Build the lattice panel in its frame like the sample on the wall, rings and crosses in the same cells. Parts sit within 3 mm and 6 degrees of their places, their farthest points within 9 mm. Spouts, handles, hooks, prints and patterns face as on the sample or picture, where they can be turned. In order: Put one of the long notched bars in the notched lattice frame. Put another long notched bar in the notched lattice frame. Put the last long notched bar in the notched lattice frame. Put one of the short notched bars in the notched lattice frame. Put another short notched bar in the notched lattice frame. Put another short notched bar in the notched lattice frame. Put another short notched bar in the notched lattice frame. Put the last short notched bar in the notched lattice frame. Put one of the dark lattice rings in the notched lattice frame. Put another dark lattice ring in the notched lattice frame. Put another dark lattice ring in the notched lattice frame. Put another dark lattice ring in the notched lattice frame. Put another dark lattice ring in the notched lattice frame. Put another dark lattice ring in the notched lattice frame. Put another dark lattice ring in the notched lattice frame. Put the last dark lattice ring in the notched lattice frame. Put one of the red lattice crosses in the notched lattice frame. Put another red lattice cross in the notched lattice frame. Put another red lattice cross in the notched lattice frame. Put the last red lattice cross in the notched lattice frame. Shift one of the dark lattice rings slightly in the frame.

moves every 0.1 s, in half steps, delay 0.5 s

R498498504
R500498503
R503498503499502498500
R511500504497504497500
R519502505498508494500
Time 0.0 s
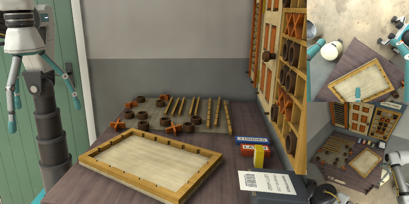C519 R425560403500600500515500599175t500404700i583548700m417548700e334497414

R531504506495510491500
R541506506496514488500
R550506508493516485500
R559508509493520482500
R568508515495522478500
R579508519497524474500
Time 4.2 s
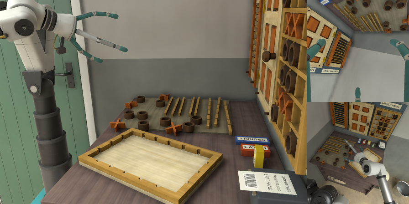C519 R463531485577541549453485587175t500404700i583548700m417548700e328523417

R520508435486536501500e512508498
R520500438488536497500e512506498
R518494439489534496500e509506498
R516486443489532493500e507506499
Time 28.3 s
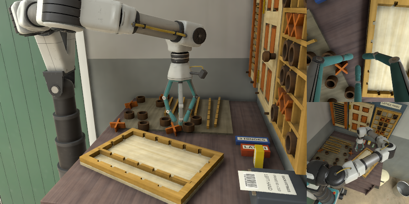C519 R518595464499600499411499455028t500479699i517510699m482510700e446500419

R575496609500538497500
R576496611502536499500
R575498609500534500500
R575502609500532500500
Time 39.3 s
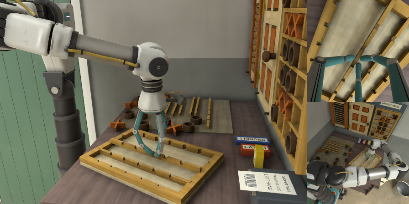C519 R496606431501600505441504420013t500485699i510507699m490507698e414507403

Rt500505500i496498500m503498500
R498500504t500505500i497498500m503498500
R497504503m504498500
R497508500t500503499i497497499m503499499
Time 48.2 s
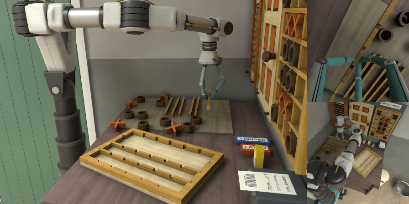C519 R555596526500600500402500522005t500487699i505505698m494505698e483508474

R440480402503470500500
R433488394503464500500
R432496393501460502500
R432496393501456502500t500513496i496491497m505491497
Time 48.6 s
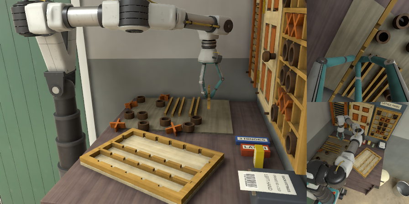C519 R553592524500600500402500519005t500487699i505504698m494504698e483506472

R432498393503454500500
R432498393504452502500
R432498393504450502500t500512496i491494496m509494496
R432496393503450500500e414500415
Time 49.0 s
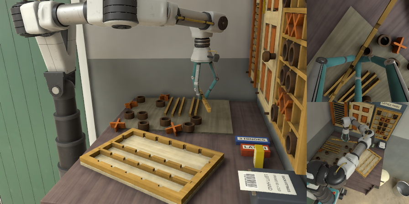C519 R543589506501600501400501500005t500487699i505504698m495504698e475502452

R432496393503450500500
R432496393504452499500
R432500393503454500500
R434502392502456499500
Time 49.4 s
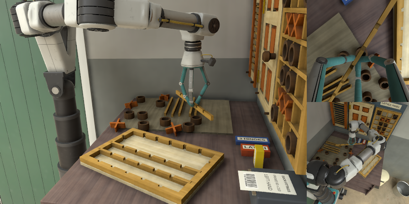C519 R531589487500600504404501471005t500487699i505504698m494504698e462502433

R435514396502460499500
R437528402502462499500
R449552420502468499500
R464566442502476499500i492492496m508492496e457518481
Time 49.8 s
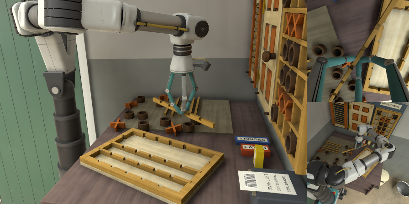C519 R519589467500600506417503444005t500487699i505505698m495505698e446502419

R478566469500486500500e481516492
R490552488500494500500
R496530498
hold
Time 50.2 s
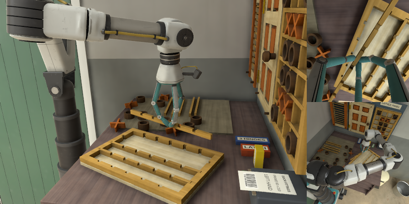C519 R508593448499600507434505425005t500487699i505505698m495505698e430505409

hold
R498498504
hold
hold
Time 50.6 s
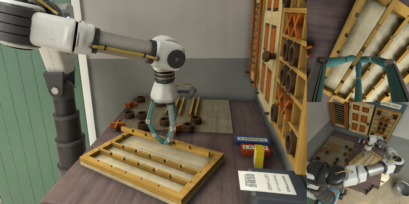C519 R504603442499600508440506420005t500487699i505505698m495505698e424508406

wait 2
R500496503
hold
Ri492491496m508491496
hold
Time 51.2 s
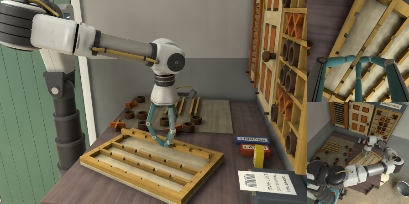C519 R504605442499600508440506420005t500487699i505505698m495505698e425508407

hold
R498500501502498499500
R498504501
R498508501
R500510503
R500510503
R497508503
R497506503
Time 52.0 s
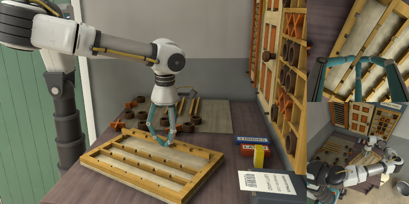C519 R504605442499600508441506420005t500487699i505505698m495505698e425508407

R497506503
hold
hold
hold
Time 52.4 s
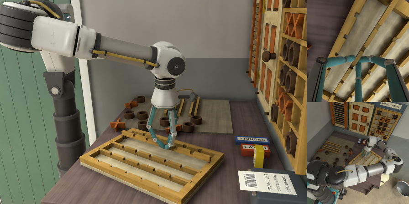C519 R505608442499600509441507419005t500487699i505505698m495505698e425509407

R497496503
R497490503
R497490503499500498500i493490496
R497492503497498497500
hold
R500498503
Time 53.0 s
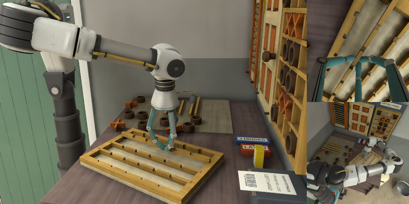C519 R505609442499600509441507420005t500487699i505505698m495505698e425510407

R500502503
R500504503
R498506501
R498506501
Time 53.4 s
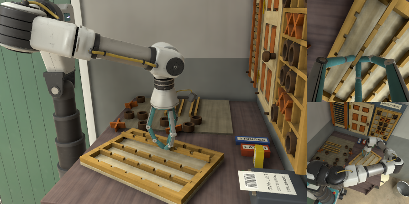C519 R504608442500600508442507419005t500487699i505504698m495504698e424509406

R498506501
hold
hold
R498498501
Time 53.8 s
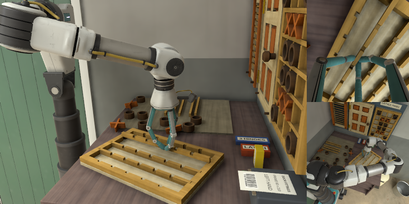C519 R505609442500600508442506419005t500487699i505505698m495504698e424509406

hold
hold
hold
R498498501
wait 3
